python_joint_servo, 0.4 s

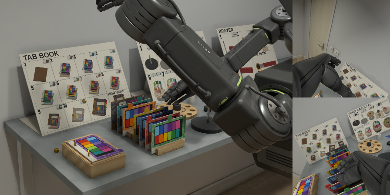R joints 120 43 -132 130 -150 54 2, 525 -93 179, 43 71 -56, 73 -64 -24, 11, tips 13 28 105, 18 51 106, 4 51 105, -10 51 102, -23 53 91. L joints 134 25 -105 89 -111 69 -38, 627 47 490, 66 -54 -53, -63 -77 0, 81, tips 13 10 103, 18 -89 104, 3 -90 105, -11 -90 102, -24 -88 86. Torso joints 707. Base. Camera -226 922 643, 60 -72 -35, -76 -65 4
right.servo_j([2.101, 0.752, -2.303, 2.275, -2.612, 0.944, 0.035])
right.gripper.move(0.011)
right.move_thumb(0.013, 0.028, 0.105)
right.move_index(0.018, 0.051, 0.106)
right.move_middle(0.004, 0.051, 0.105)
right.move_ring(-0.010, 0.051, 0.102)
right.move_little(-0.023, 0.053, 0.091)
left.servo_j([2.342, 0.432, -1.829, 1.553, -1.934, 1.205, -0.671])
left.gripper.move(0.081)
left.move_thumb(0.013, 0.010, 0.103)
left.move_index(0.018, -0.089, 0.104)
left.move_middle(0.003, -0.090, 0.105)
left.move_ring(-0.011, -0.090, 0.102)
left.move_little(-0.024, -0.088, 0.086)
torso.move(0.707)
base.move(0.000, 0.000, 0.000)

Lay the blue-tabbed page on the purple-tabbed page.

right.servo_j([2.051, 1.004, -2.302, 2.226, -2.683, 0.717, -0.508])
right.move_thumb(0.013, 0.027, 0.105)
right.move_little(-0.024, 0.053, 0.091)
left.servo_j([2.342, 0.431, -1.829, 1.552, -1.934, 1.205, -0.672])
